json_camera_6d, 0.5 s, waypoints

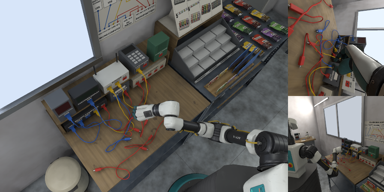R -34 83 1136, -39 -18 91, -86 42 -29, 1, tips 16 36 122, 17 59 122, 6 44 73, -10 40 65, -22 39 58. Base. Camera 1967, 5 -50 -86
{"arm": {"position": [-0.034, 0.083, 1.136], "rotation": [0.329, 0.891, 0.313, -0.862, 0.418, -0.286], "gripper": 0.001, "thumb": [0.016, 0.036, 0.122], "index": [0.017, 0.059, 0.122], "middle": [0.006, 0.044, 0.073], "ring": [-0.010, 0.040, 0.065], "little": [-0.022, 0.039, 0.058]}, "base": [0.000, 0.000, 0.000]}

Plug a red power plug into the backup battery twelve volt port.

{"arm": {"position": [-0.013, 0.092, 1.124], "rotation": [-0.072, 0.966, 0.248, -0.997, -0.072, -0.008], "gripper": 0.013, "thumb": [0.015, 0.027, 0.125], "index": [0.015, 0.067, 0.125], "middle": [0.007, 0.044, 0.074], "ring": [-0.010, 0.040, 0.066], "little": [-0.021, 0.040, 0.059]}, "base": [0.000, 0.000, 0.000]}
